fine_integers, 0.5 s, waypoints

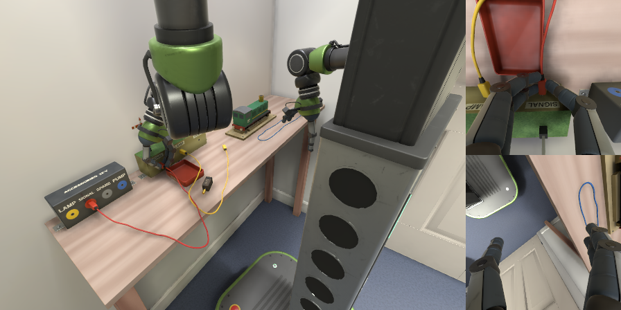R 176 -243 84, 28 -17 -94, 89 -32 32, 126, tips 0 -75 146, 12 74 147, -12 74 147. L 423 162 46, 1 1 -100, -1 100 1, 6, tips 0 11 145, 12 -12 146, -12 -13 148. Base. Camera -183 396 464, 62 -56 -55, -69 -72 -5
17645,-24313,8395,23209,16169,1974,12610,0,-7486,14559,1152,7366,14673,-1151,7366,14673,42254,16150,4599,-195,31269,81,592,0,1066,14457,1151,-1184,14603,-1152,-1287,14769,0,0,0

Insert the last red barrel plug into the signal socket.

17666,-24316,8390,23206,16169,1963,12610,0,-7483,14560,1152,7361,14675,-1152,7361,14675,43143,16246,4608,-320,31301,95,0,0,-82,13956,1151,-374,14249,-1151,-11,14286,20,15,-1
